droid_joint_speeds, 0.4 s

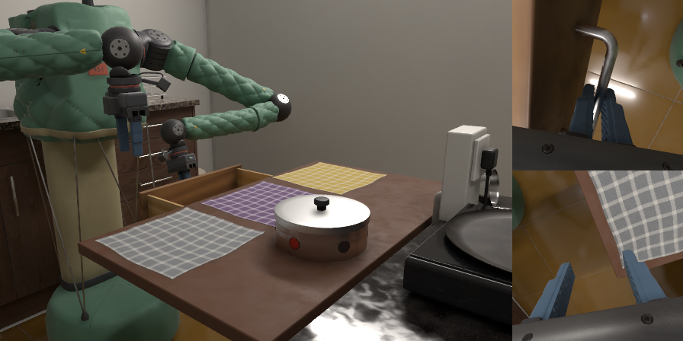R joints 83 58 -81 112 87 -94 -27, 720 -300 953, 0 0 -100, 99 -15 0, 55. L joints 56 44 -101 142 29 -92 10, 419 97 696, 31 0 -95, -95 0 -31, 10. Torso joints 620. Base. Camera 1535 -809 1146, -64 72 -26, 75 66 -2

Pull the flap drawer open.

[0.00, 0.00, 0.00, 0.00, 0.00, 0.00, 0.00, 0.50, -0.02, 0.00, -0.01, 0.03, 0.01, -0.01, 0.00, 1.00, 0.000, 0.000, 0.000, 0.000]
